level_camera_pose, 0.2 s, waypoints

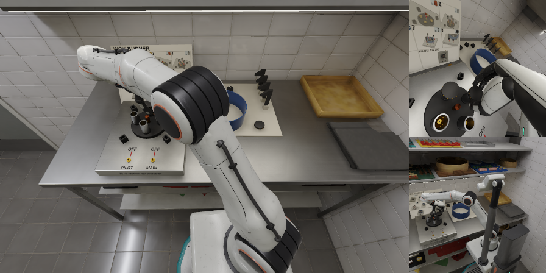R -209 542 568, 1 100 0, 89 0 46, 43, tips 21 33 177, 34 97 178, 8 98 178, -14 61 79, -31 60 72. Base. Camera 711, 0 80 61, 100 0 0
R448636392501600500589500546043t500500500i500500500m500500500r500500500l500500500 B500500500

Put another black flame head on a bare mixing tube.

R448636392500600500589500546029t501516497i499492498m501494498l501500500
